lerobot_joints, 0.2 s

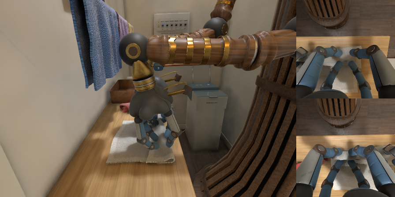R joints -36 19 2 70 7 -100 -10, 509 96 906, -24 0 -97, 69 70 -17, 30, tips 0 -26 177, 25 0 176, 0 23 176, -23 0 176. L joints 8 4 -9 89 1 -106 -44, 508 238 906, -23 0 -97, -69 71 16, 37, tips 0 29 177, 27 0 176, 0 -28 176, -27 0 176. Torso joints 668. Base. Camera 534 632 1202, 3 -93 -36, -100 -2 -3
{"right_j1.pos": -35.5, "right_j2.pos": 18.9, "right_j3.pos": 1.8, "right_j4.pos": 69.6, "right_j5.pos": 7.2, "right_j6.pos": -99.7, "right_j7.pos": -10.4, "right_grip.pos": 15, "right_thumb_x.pos": 0.0, "right_thumb_y.pos": -26.4, "right_thumb_z.pos": 176.6, "right_index_x.pos": 24.7, "right_index_y.pos": -0.3, "right_index_z.pos": 176.4, "right_middle_x.pos": -0.4, "right_middle_y.pos": 23.1, "right_middle_z.pos": 176.1, "right_ring_x.pos": -23.3, "right_ring_y.pos": -0.1, "right_ring_z.pos": 176.0, "left_j1.pos": 7.6, "left_j2.pos": 4.4, "left_j3.pos": -8.7, "left_j4.pos": 88.7, "left_j5.pos": 1.0, "left_j6.pos": -106.4, "left_j7.pos": -43.7, "left_grip.pos": 19, "left_thumb_x.pos": 0.0, "left_thumb_y.pos": 29.3, "left_thumb_z.pos": 176.8, "left_index_x.pos": 26.9, "left_index_y.pos": 0.5, "left_index_z.pos": 176.5, "left_middle_x.pos": -0.2, "left_middle_y.pos": -27.7, "left_middle_z.pos": 176.1, "left_ring_x.pos": -26.6, "left_ring_y.pos": -0.1, "left_ring_z.pos": 175.6, "t1.pos": 667.5, "forward.pos": 0.0, "left.pos": 0.0, "turn_left.pos": 0.0}

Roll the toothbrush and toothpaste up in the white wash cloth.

{"right_j1.pos": -35.2, "right_j2.pos": 20.2, "right_j3.pos": 2.2, "right_j4.pos": 67.6, "right_j5.pos": 8.2, "right_j6.pos": -101.1, "right_j7.pos": -10.9, "right_grip.pos": 14, "right_thumb_x.pos": 0.0, "right_thumb_y.pos": -26.1, "right_thumb_z.pos": 176.5, "right_index_x.pos": 22.5, "right_index_y.pos": -0.4, "right_index_z.pos": 175.6, "right_middle_x.pos": -0.2, "right_middle_y.pos": 22.6, "right_middle_z.pos": 175.9, "right_ring_x.pos": -22.3, "right_ring_y.pos": -0.5, "right_ring_z.pos": 175.5, "left_j1.pos": 7.5, "left_j2.pos": 5.8, "left_j3.pos": -8.8, "left_j4.pos": 86.9, "left_j5.pos": 1.3, "left_j6.pos": -108.3, "left_j7.pos": -43.6, "left_grip.pos": 18, "left_thumb_x.pos": 0.0, "left_thumb_y.pos": 29.0, "left_thumb_z.pos": 176.7, "left_index_x.pos": 25.4, "left_index_y.pos": -0.5, "left_index_z.pos": 175.6, "left_middle_x.pos": 0.1, "left_middle_y.pos": -26.7, "left_middle_z.pos": 175.7, "left_ring_x.pos": -25.6, "left_ring_y.pos": -0.1, "left_ring_z.pos": 175.6, "t1.pos": 667.5, "forward.pos": 0.2, "left.pos": 0.0, "turn_left.pos": 0.0}
